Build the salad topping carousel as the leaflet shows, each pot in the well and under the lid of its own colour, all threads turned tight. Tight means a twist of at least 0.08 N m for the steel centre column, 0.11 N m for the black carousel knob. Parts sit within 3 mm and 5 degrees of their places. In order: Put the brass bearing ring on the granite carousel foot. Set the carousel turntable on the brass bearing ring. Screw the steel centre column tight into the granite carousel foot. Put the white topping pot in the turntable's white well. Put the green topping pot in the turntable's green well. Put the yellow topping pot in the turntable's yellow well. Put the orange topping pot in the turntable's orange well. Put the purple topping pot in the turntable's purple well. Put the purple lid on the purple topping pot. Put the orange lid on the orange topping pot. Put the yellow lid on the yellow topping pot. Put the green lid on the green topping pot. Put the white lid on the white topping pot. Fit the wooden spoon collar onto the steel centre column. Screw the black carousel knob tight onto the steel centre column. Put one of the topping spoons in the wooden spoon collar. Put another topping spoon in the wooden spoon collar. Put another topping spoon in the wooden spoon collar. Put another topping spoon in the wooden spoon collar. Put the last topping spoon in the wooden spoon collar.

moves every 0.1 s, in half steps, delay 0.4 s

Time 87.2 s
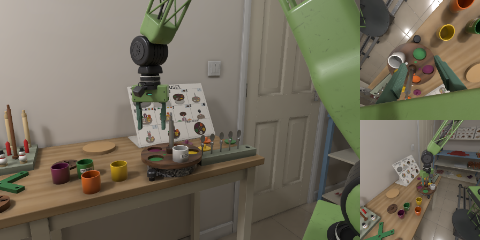C513 R474558440500600500400500508066e534406392

R404544494501514501500
R402544496500514500500
R405542496499516501500
R408540496500514503500
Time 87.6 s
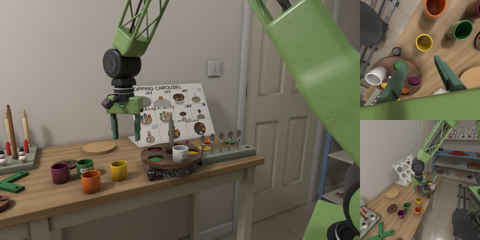C513 R453567439500600500402500519066e517415396

R418536497501512501500
R436528498501510501500
R458520498500508500500
R479508499
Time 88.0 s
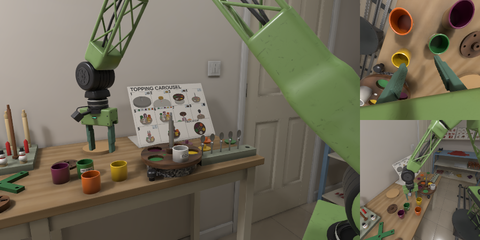C513 R432576438500600499405501530066e501426399

R490504499
R500500500500500503500
hold
hold
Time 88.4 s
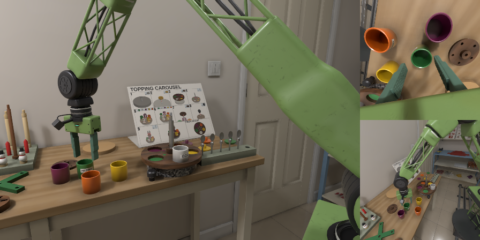C513 R420581437501600500407501537066e490434400

hold
R499516499
R499532499
R499540499
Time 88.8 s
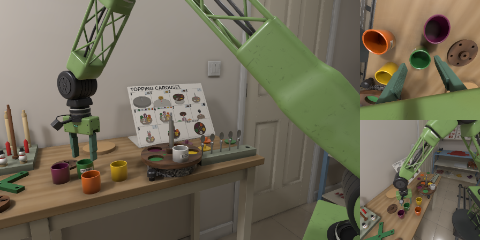C513 R419582437500600500407500537066e490435400

R500534500
R500528500
R500522500
R500510500
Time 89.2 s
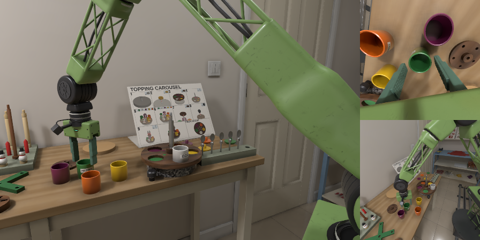C513 R419586437500600500407500537066e488436400

hold
hold
R500500500501500499460
R500500500501500499460
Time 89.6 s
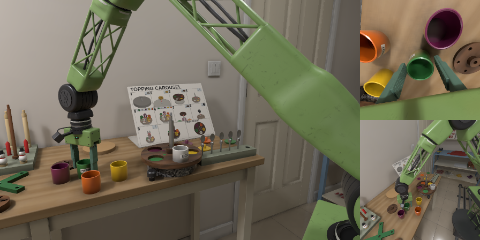C513 R419592437500600500407500537066e485440402

R500500500500500500460
R501500501500500500490
R500500500500500500490
R500500500500500500490
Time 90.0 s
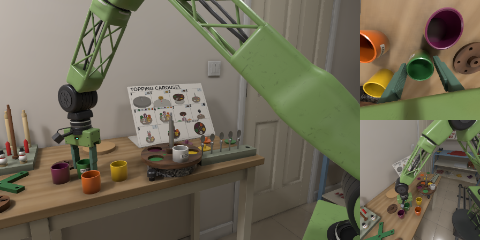C513 R419592437500600500407500537056e485440402

hold
hold
hold
hold
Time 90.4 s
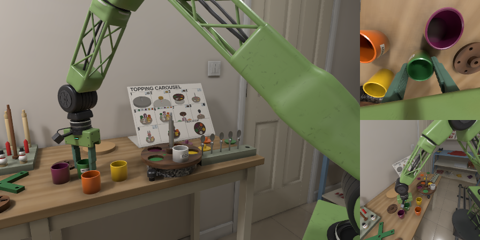C513 R419592437500600500407500537053e485440402

hold
R503476500
R508452500
R530434503
R554432507
R575438510
R588448511500502500500
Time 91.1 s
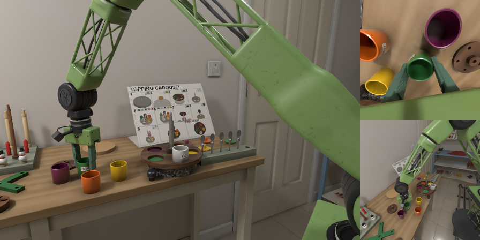C513 R420589437500600500407500537053e485439402

R598464513499502499500
R602470511
R604478512
R602482514500502500500
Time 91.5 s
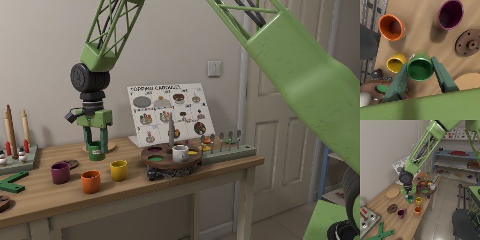C513 R432575439500600500407500537053e498428399

R602484514
R602490514
R591506511500502497500
R574524509
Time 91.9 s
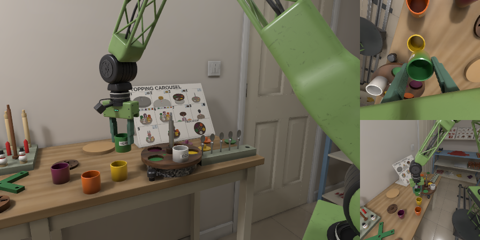C513 R454570442500600500407500537053e513418399

R543534504
R517534502
R501524501
R499510501
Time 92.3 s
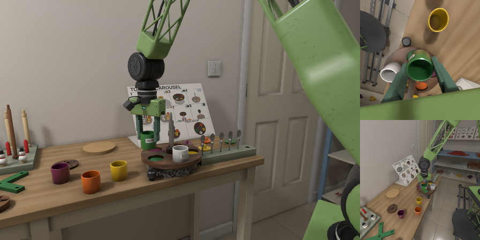C513 R474569444500600500408500539053e526412400

hold
hold
R500512497
R500522497
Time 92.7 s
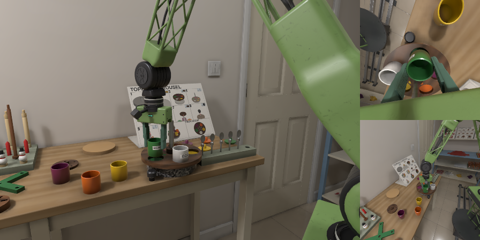C513 R478575445500600500408500539053e525414404

R499526499
R500522500500500500513
R500514500
R500506500
hold
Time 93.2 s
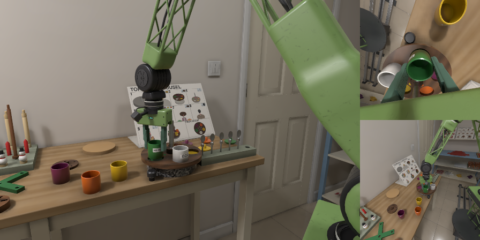C513 R478578444500600500408500539053e523415405

hold
hold
R500476500
R499448499
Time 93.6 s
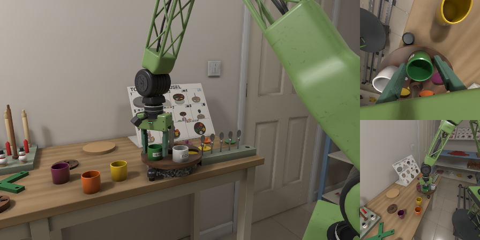C513 R478581444500600500408501539066e521417407

R493420496
R481414493500498500500
R457444484500496500500
R431488474500496500500
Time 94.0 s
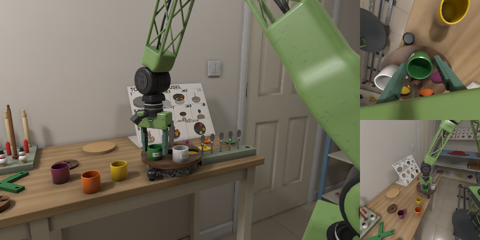C513 R478578444501600500408501539066e522416406

R416534470500496500500
R417554469500494500500
R421562470
R430560472499496501500
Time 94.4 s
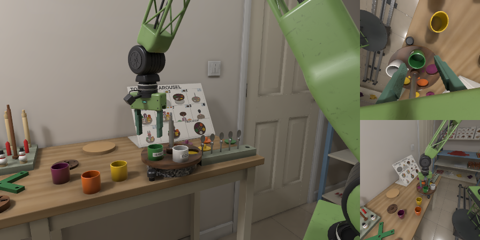C513 R472564442500600500407500537066e529410397

R453550480
R474540492501498501500
R490522496
R497508497
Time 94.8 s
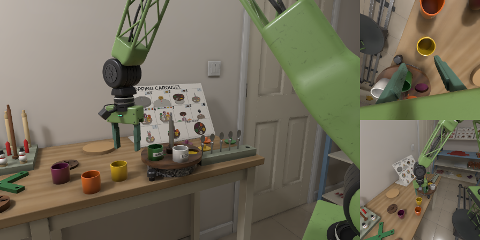C513 R454575435501600500406501534066e513417397

hold
hold
hold
R500516500
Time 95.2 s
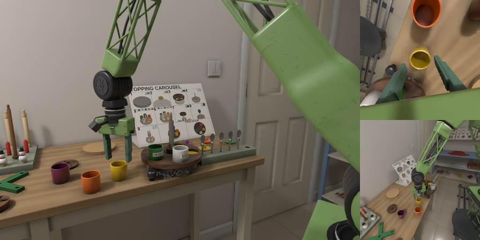C513 R449582433500600500406500533066e505423398

R499532501
R499538501
R500534500499500501500
R500528500
R500522500
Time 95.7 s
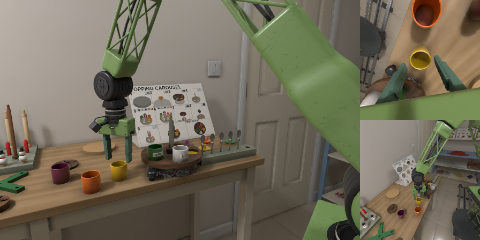C513 R449583433500600500406500533066e504424399

R500510497
hold
hold
R501500501500500500460
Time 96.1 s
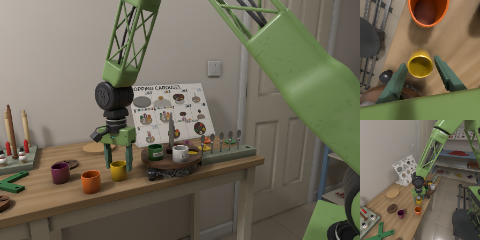C513 R449590433500600500406500533066e500428402

R500500500500500500460
R500500500500500500460
R500500500500500500460
R500500500500500500490
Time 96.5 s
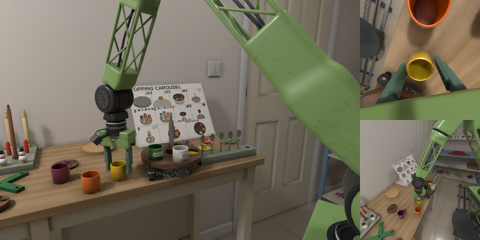C513 R449592433500600500406500533066e499429402

R500500500500500500490
R500500500500500500490
hold
hold
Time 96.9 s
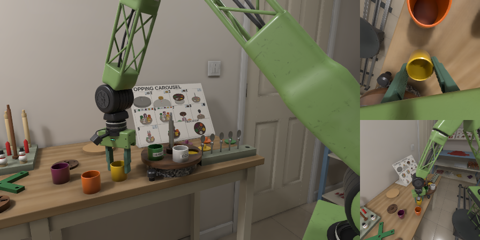C513 R449592433500600500406500533053e499429402

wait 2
R500474500
R501446501500498500500
R509416503500494500500
R513404507500490500500
R523394511500482500500
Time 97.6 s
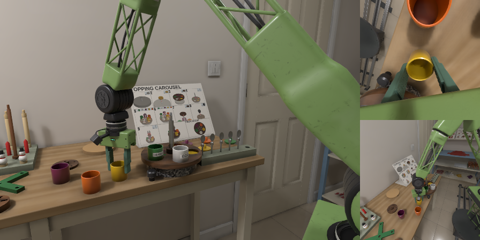C513 R449592433500600500406500533053e499429403

R533394515500474500500
R544400520499466499500
R554406524499458499500
R563414529500450500500
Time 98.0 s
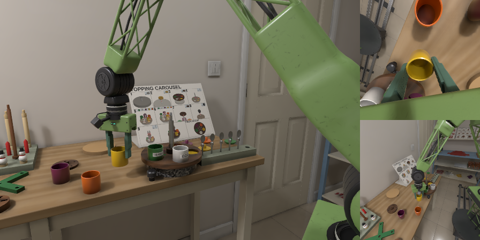C513 R450576434500600500404500529053e509420397

R573422533501444499500
R579432536501438499500
R582442539500434500500
R585450538500434500500
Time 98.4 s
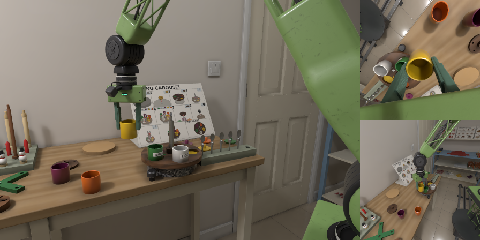C513 R460554438500600499400500505053e526409391

R586458537501434499500
R586470537501434499500
R586484540500434500500
R585508538499434499500
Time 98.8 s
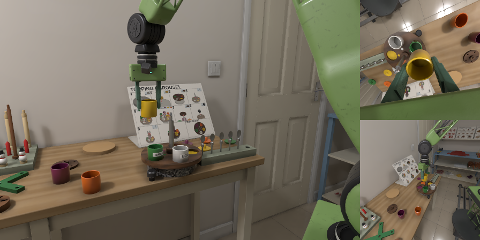C513 R476539445499600500408499460053e543402388

R580534534501436499500
R563568529501448499500
R546590521501464499500
R524606512501480499500
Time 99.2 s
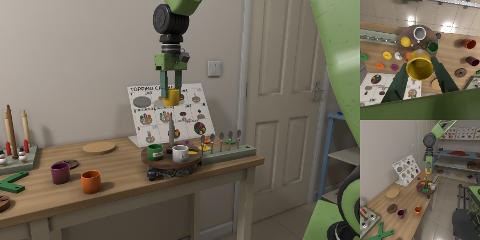C513 R494533454499600500438499422053e555398386

R511610502500492500500
R503606500500498500500
R500598500
R500574500
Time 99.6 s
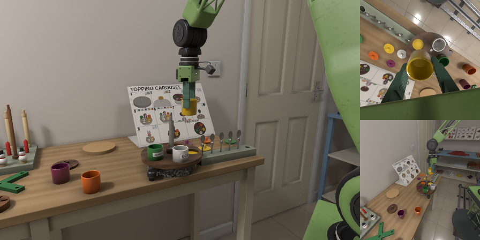C513 R508545460500600500472500404053e556400394

R500552500
R500526500
hold
R501500499
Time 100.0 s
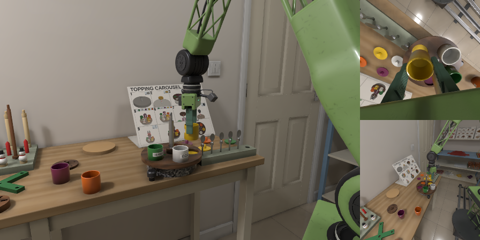C513 R510568460500600499475500403053e547408409

hold
R500500500
hold
R500502500
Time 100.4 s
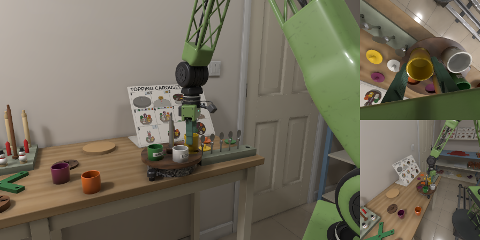C513 R510575460500600500475500403053e543411414

R500512500
R500520500
R500524500
R500522500500500500513
R500514500
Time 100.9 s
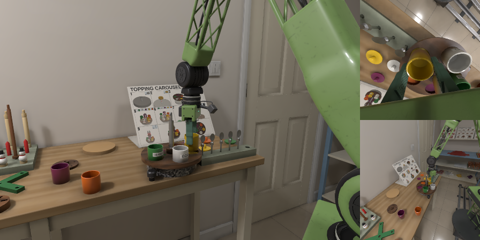C513 R510576460500600500475500403053e543411414

hold
hold
hold
hold
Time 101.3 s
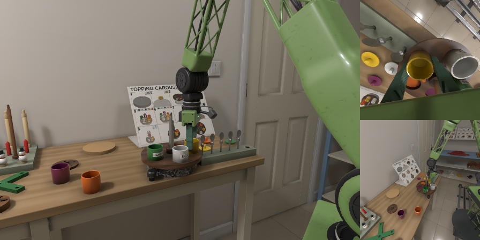C513 R510581460500600500475500403058e541414418

hold
R500476500
R500448500
R499420499
R494406497
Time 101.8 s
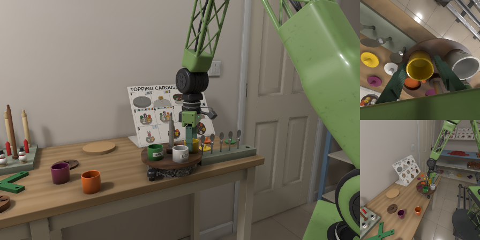C513 R510581460500600500475500403066e540414418

R484396491
R473396482500498500500
R455408474
R440422465
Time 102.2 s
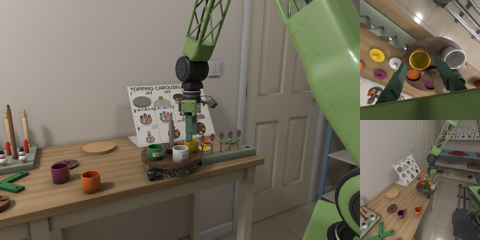C513 R510568460500600500475500403066e545409411

R424442456
R414464449
R406486445500498500500
R404502445
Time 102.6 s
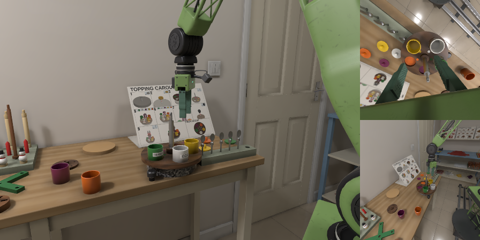C513 R502547456500600500476500403066e553401395

R405514443
R408522443499498501500
R409528445
R408532446
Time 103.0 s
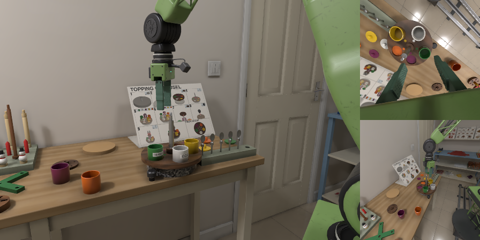C513 R484541445500600500477500403066e548400387

R408534446
R411538446499498501500
R415546447
R419556451
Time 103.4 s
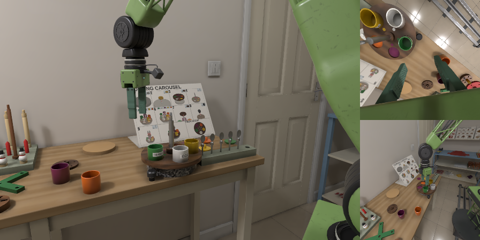C513 R464545433501600500478500403066e536403385

R429572458
R444584466
R462592476
R476590485500498500500
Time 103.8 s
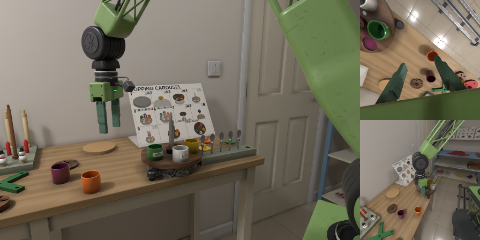C513 R445554421500600500478500402066e520409383

R487572493
R494548497
R499524499
R500510500
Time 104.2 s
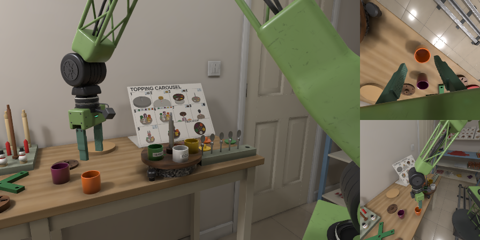C513 R434572415501600499479500402066e503419384

hold
hold
hold
R500516500
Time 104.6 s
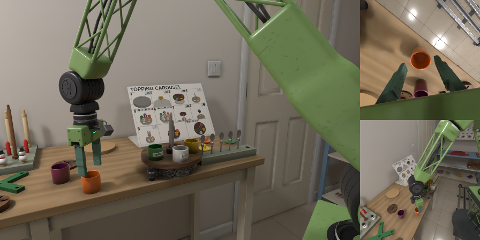C513 R433582414501600500479500402066e496425387

R499530499501500501500
R499538499
R499534499
R500530500
R500522500
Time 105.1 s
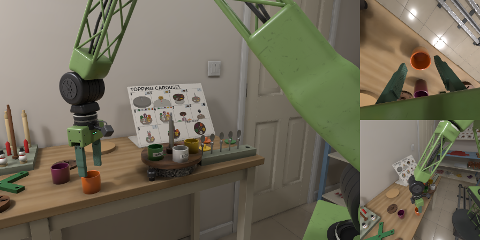C513 R433583414500600500479500402066e495426387

R500512500
hold
hold
R500498500500500500460
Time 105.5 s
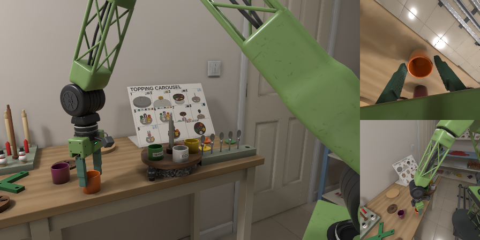C513 R433590414500600500479500402066e490430389

R500500500500500500460
R500500500500500500460
hold
hold
R500500500500500500460
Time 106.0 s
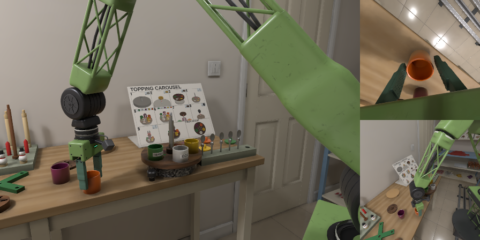C513 R433592414500600500479500402066e489431389

R500500500500500500460
R500500500500500500490
R500500500500500500490
R500500500500500500490
hold
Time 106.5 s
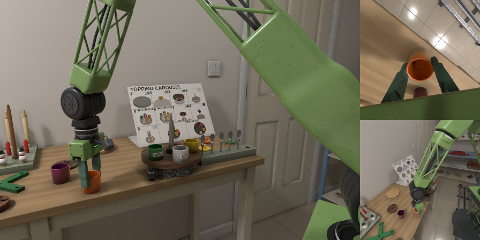C513 R433592414500600500479500402052e489431389

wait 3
R500476500
R501450501
R509422505500496500500
R513410512500492500500
R523402522500488500500
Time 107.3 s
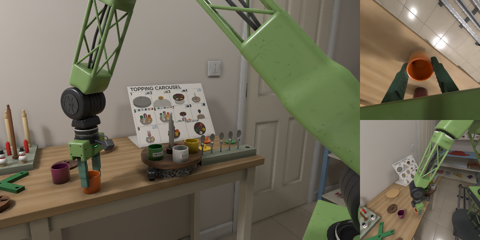C513 R433592414500600500479500402052e489431389

R529404530500484500500
R537410540499478499500
R545414545499474499500
R553422552500472500500
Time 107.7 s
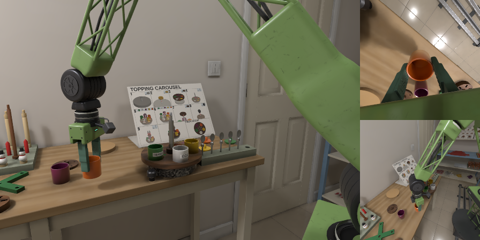C513 R434577415500600500482500402052e499422386

R558430555500468500500
R560438559501466499500
R561442563501464499500
R563450565500464500500
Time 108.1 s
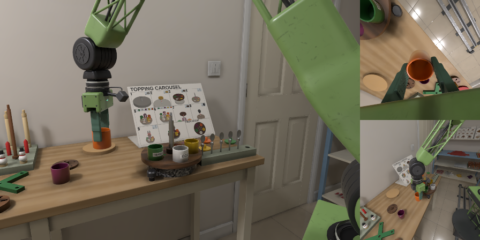C513 R442557423500600500498500400052e515413385

R564456566500464500500
R564462563501464499500
R564466563501464499500
R564474563500464500500
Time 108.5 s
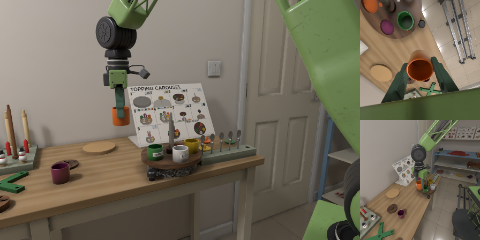C513 R455543436500600500523500403052e529406387

R566482565500464500500
R564492563501464499500
R563506565501464499500
R561528563500464500500
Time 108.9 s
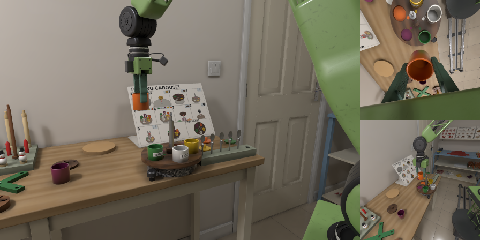C513 R469535449500600500548500412052e540403389

R558548558500466500500
R548572548501474499500
R536590537503480500500
R525600523501486501500
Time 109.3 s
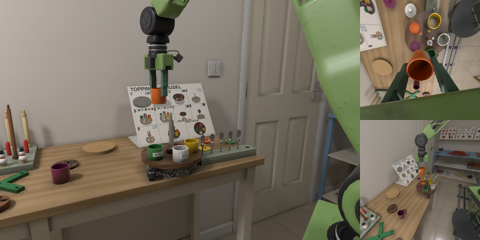C513 R482533463500600500570500428052e546403395

R515602514500492500500
R506600508
R503590503
R501568499
